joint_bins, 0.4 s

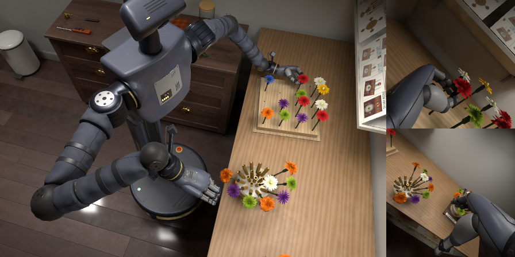R joints 91 70 -67 128 -93 77 -150, 442 -220 1240, 0 -1 -100, 87 49 0, 96, tips 15 -12 123, 21 106 124, 4 106 125, -13 107 122, -28 104 102. L joints -30 62 -10 64 68 45 95, 397 660 933, 94 -33 -11, -33 -94 -2, 8, tips 15 -32 124, 23 -55 126, 6 -54 125, -10 -40 63, -21 -40 57. Torso joints 819. Base. Camera 650 -461 2076, -36 40 -84, 75 66 -1

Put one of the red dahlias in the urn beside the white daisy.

128 128 128 128 128 128 128 255 128 128 128 128 128 128 128 128 128 128 128 128 128 128 128 120 131 134 135 133 127 125 0 127 127 128 128 128 128 128 128 128 128 128 126 128 128 126 128 128 128 128
